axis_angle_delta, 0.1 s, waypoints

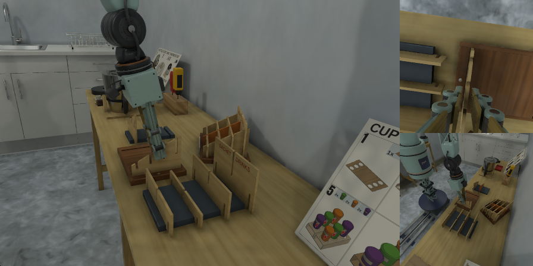R 732 -176 88, 23 0 -97, -1 100 0, 16. Base. Camera 533 -879 440, 39 84 -38, 91 -41 4

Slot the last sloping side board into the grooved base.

position: 0.0 0.0 0.5; rotation: 0.51 -0.86 0.08 0.2; gripper: 2.9
base: 0.0 0.1 0.0
